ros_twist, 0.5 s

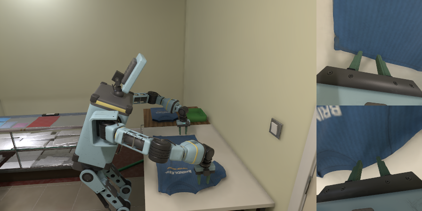R 583 -337 41, 0 1 -100, 100 2 0, 41. L 589 273 41, 0 -1 -100, -100 -2 0, 41. Base. Camera 241 -1270 875, 8 94 -34, 100 -9 -1

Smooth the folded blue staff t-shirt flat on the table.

right_twist: {linear: {x: 0.001, y: -0.002, z: -0.041}, angular: {x: 0.00, y: 0.00, z: 0.00}}
right_gripper: {position: 0.041}
left_twist: {linear: {x: 0.000, y: 0.001, z: -0.042}, angular: {x: 0.00, y: 0.00, z: 0.00}}
left_gripper: {position: 0.041}
cmd_vel: {linear: {x: 0.000, y: 0.000}, angular: {z: 0.000}}
